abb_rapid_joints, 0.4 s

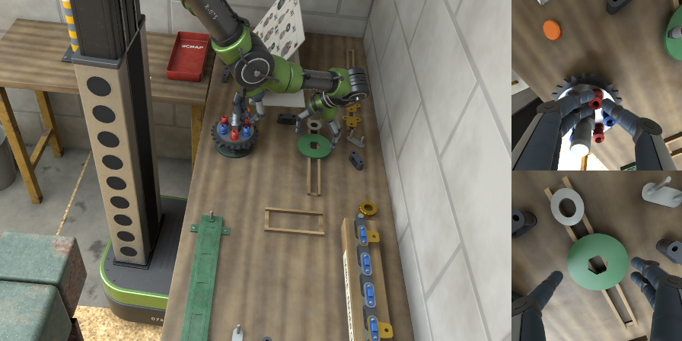R joints -28 26 48 28 -103 45, 471 42 874, -1 0 -100, 95 -32 -1, 98, tips 0 -58 146, 12 57 148, -12 57 148. L joints -51 -29 115 -14 -48 -157, 259 34 919, 0 -1 -100, 83 -56 0, 9, tips 0 14 145, 12 -12 146, -12 -11 146. Torso joints 808. Base. Camera 341 -1113 1894, -2 69 -72, 99 12 8
T_ROB_R: MoveAbsJ [-27.6,26.1,47.5,28.4,-102.5,45.2], vmax, fine, tool0;
T_ROB_R: g_MoveTo 98.5;
T_ROB_R: Set_thumb [0.0,-58.5,146.4];
T_ROB_R: Set_index [11.5,57.1,147.8];
T_ROB_R: Set_middle [-11.5,57.1,147.6];
T_ROB_L: MoveAbsJ [-51.0,-29.2,115.0,-14.4,-47.6,-157.2], vmax, fine, tool0;
T_ROB_L: g_MoveTo 8.9;
T_ROB_L: Set_thumb [0.0,14.5,144.6];
T_ROB_L: Set_index [11.5,-11.6,146.3];
T_ROB_L: Set_middle [-11.5,-11.4,146.2];
Set_torso [808.3];
Set_base [0.0,0.0,0.0];

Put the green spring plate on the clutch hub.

T_ROB_R: MoveAbsJ [-27.6,26.8,45.6,28.2,-101.4,44.5], vmax, fine, tool0;
T_ROB_R: g_MoveTo 117.6;
T_ROB_R: Set_thumb [0.0,-67.9,145.2];
T_ROB_R: Set_index [11.5,66.9,146.5];
T_ROB_R: Set_middle [-11.5,66.4,146.4];
T_ROB_L: g_MoveTo 0.0;
T_ROB_L: Set_thumb [0.0,7.4,142.4];
T_ROB_L: Set_index [11.5,-6.2,144.6];
T_ROB_L: Set_middle [-11.5,-4.7,143.4];
